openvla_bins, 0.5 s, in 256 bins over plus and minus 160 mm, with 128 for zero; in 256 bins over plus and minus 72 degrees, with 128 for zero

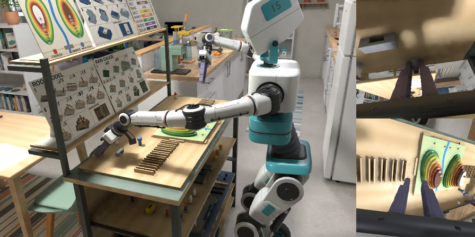R 140 -222 1862, -14 98 -10, -34 -15 -93, 26. L -362 157 1459, -59 62 52, -37 36 -86, 17. Base. Camera 1574, -4 -93 -38

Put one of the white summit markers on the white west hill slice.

128 128 128 128 128 128 52 139 116 130 128 128 128 0 128 128 128
